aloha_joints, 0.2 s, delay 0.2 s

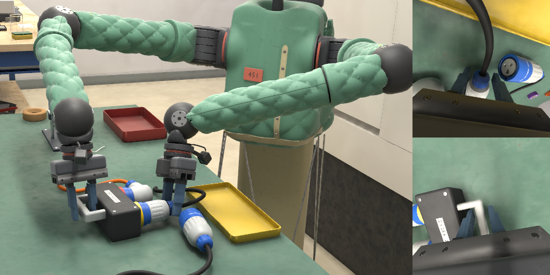R joints 105 35 -117 77 -71 61 -11, 980 -221 53, 17 19 -97, 74 -68 0, 30. L joints 102 18 -110 96 -106 71 -143, 851 -67 31, 41 4 -91, 64 69 32, 47. Torso joints 571. Camera 2065 370 651, -91 -27 -32, -30 95 4
[1.778, 0.319, -1.913, 1.673, -1.855, 1.231, -2.497, 0.43, 1.836, 0.607, -2.034, 1.342, -1.239, 1.066, -0.196, 0.27, 0.571]

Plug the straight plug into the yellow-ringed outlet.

[1.823, 0.333, -1.884, 1.712, -1.815, 1.271, -2.495, 0.43, 1.891, 0.626, -2.032, 1.364, -1.215, 1.108, -0.197, 0.27, 0.572]
